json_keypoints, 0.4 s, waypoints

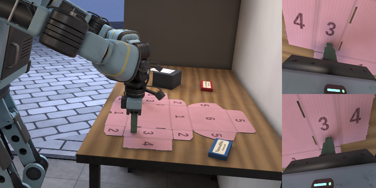R 500 -154 15, 0 0 -100, -1 -100 0, 0. L 507 167 15, 2 0 -100, 0 -100 0, 0. Base. Camera 529 -1164 480, -1 95 -32, 100 3 5
{"right": {"points": [499.8, -154.6, 135.0, 500.5, -144.5, 15.1, 500.3, -164.5, 15.0]}, "left": {"points": [504.6, 166.7, 135.2, 507.0, 156.9, 15.2, 507.0, 176.9, 15.2]}, "base": [0.0, 0.0, 0.000]}

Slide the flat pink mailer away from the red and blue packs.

{"right": {"points": [466.7, -162.0, 127.0, 465.7, -152.5, 7.0, 465.5, -172.5, 7.1]}, "left": {"points": [465.2, 159.9, 127.2, 465.5, 150.4, 7.2, 465.6, 170.4, 7.2]}}
